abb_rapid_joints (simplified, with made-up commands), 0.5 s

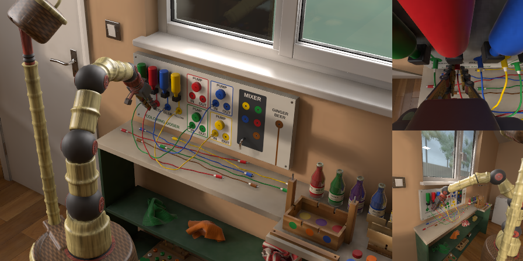R joints -46 2 32 82 -21 32 38, 561 481 166, 52 27 -81, 40 -91 -4, 12. Torso joints 16. Base. Camera -513 -1529 1346, 47 73 -50, 84 -54 0
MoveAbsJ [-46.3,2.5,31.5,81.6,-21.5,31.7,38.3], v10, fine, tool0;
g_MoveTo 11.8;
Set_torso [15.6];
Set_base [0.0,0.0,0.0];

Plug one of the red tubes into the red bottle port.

MoveAbsJ [-44.5,2.2,32.2,82.4,-17.5,25.7,36.3], v20, fine, tool0;
g_MoveTo 6.2;
